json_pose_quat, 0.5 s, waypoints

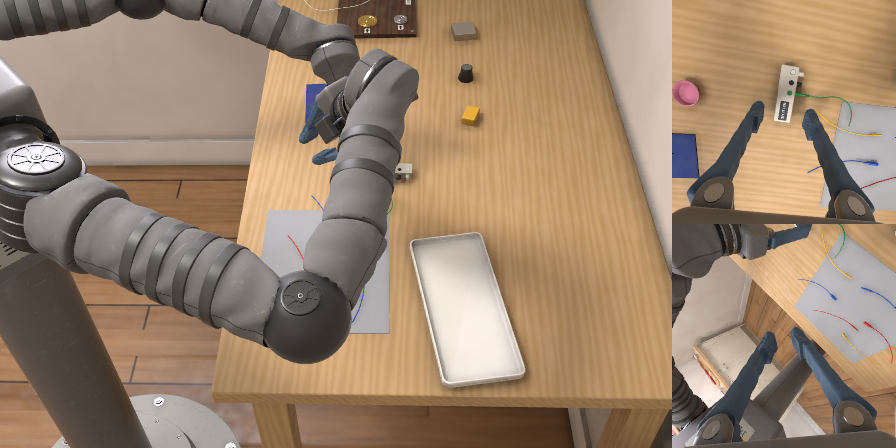R 453 -248 1052, 0 62 -79, 0 -79 -62, 22. L 649 -155 844, 18 -19 -97, -71 -70 0, 59. Camera -94 -1005 1872, 41 54 -73, 76 -64 -5
{"right": {"position": [0.453, -0.248, 1.052], "rotation": [0.325, -0.946, 0.000, 0.000], "gripper": 0.022}, "left": {"position": [0.649, -0.155, 0.844], "rotation": [0.052, 0.915, -0.381, 0.120], "gripper": 0.059}}

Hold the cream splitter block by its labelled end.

{"left": {"position": [0.649, -0.155, 0.821], "rotation": [0.052, 0.915, -0.381, 0.121], "gripper": 0.044}}
